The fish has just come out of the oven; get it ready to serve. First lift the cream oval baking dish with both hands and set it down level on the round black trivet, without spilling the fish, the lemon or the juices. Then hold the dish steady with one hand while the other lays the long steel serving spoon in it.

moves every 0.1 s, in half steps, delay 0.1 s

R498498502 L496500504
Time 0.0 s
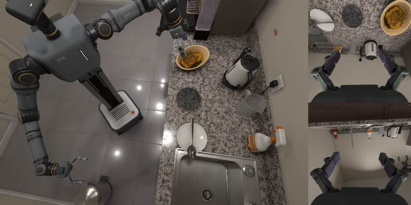C568 R392719237599512496504492600106e306693312 L534642381542590488514507599106e487630456

R498492502 L498494504e500494500
R498478502e502482500 L498480504e500480500
R498460500e502464498 L498460504e496454504
R498444502e500450498 L496444502e489424511
R498436502e500444498 L496436502e481398515
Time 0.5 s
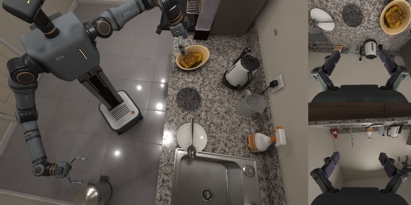C568 R393715237599512496505492600106e305690312 L534638381542590488513507599106e487627456

R498436502e500442498 L496436502e487408511
R498446502e506446500 L496446502e509468491
R498464500e508462500 L498464502e517502485
Le513512487
hold
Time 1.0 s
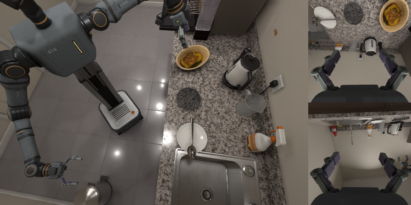C568 R392704237599512496504492600106e306679312 L533627381542590487514508599106e486614456

hold
L494498504
hold
hold
R498498502
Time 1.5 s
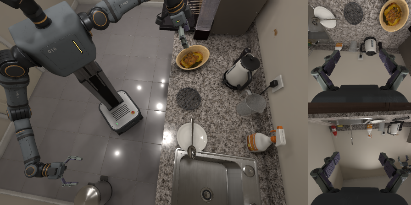C568 R392703237599512496504492600106e306678312 L533627381541590488514507599106e487615456

L502506498498500500500
L507518488494498500500
L514538471488494503500
L521560455482492505500
L526586438476488507500
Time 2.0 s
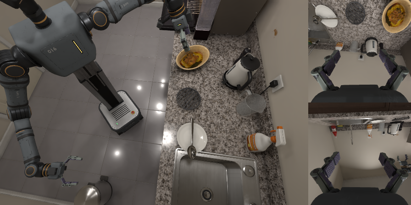C568 R392704237599512496505492600106e306678312 L535631378541590485512511599106e488617455

L529610422469484510500
L527634410465480514500
L520658405461474516500
L510678403457472519500
L498694408463476512500
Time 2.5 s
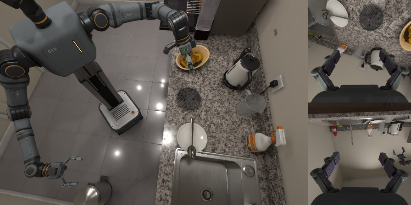C568 R393704237599512496505492600106e306678312 L541657361535589470496534594106e491636447

L489698421475496491500
L480688437492520468500
L469670454505536450500
L458650467512542441500
L445632479516540441500
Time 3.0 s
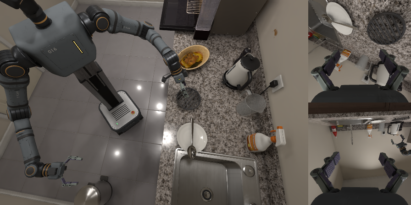C568 R392704236599512496505492600106e305678312 L539697346543579458507544590106e480665441

L437614490521538443500
L432596498523534445500
L432578506523532448500
L434560510523528454500
L443544512522522463500
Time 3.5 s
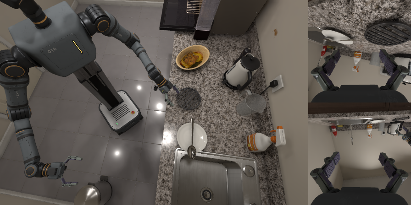C568 R392704236599512496504492600106e306678312 L526719344561565454544520587106e454686441

L453532511518516471500
L465520510515512477500
L476512507509508485500
hold
L494502504
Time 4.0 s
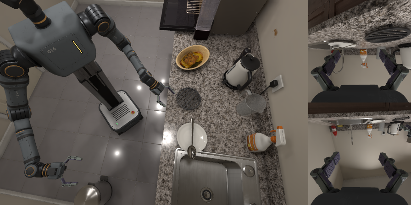C568 R392704236599512496504492600106e306678312 L518725346568557454556500583106e437691442

hold
hold
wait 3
L500498504
hold
hold
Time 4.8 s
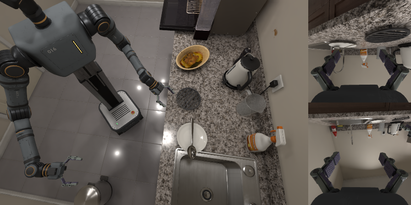C568 R392704236599512496504492600106e306678312 L517726346568557454556500583106e437691442

hold
L502510504500500500460
L506524504500500500460
L510538505500500500460
L510544505
L510546507500502500460
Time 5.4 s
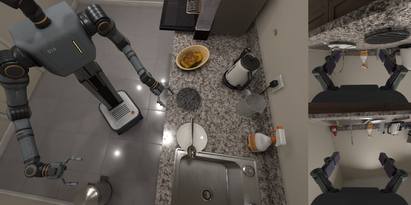C568 R392704236599512496504492600106e306678312 L518729346568557454556500583101e437691441

L510546507500502500460
L514544507500500500460
L517540509500500500460
L527530510500500500460
L537518514500500500468
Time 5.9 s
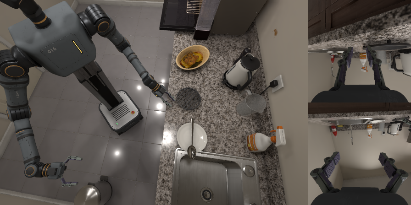C568 R392704236599512496505492600106e306678312 L521739347568557454556500583032e437692439

L547508517
L555502519
L563498520
L572498524
L578500525
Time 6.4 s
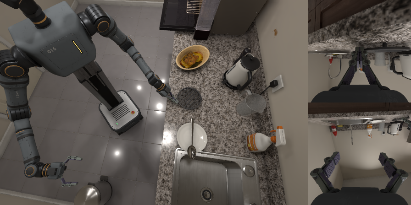C568 R392704236599512496504492600106e306678312 L529741349568557454556500583000e444690439

L582502527
L580502527
L576500525
L563500522
L549500517
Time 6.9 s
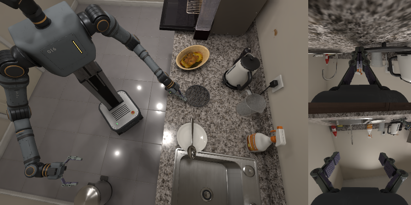C568 R392704236599512496504492600106e306678312 L547741354568557454557500582000e455686438

L531502512
L516502507
hold
hold
hold
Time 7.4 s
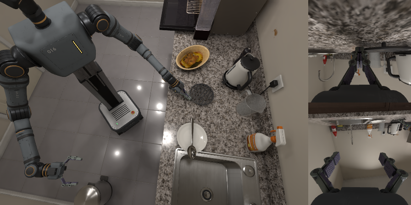C568 R392704236599512496504492600106e306678312 L553741356568557454556500583000e459685437

hold
hold
L492484500
L484466503502500498500
L475450522506500496500
L467446548513498491534
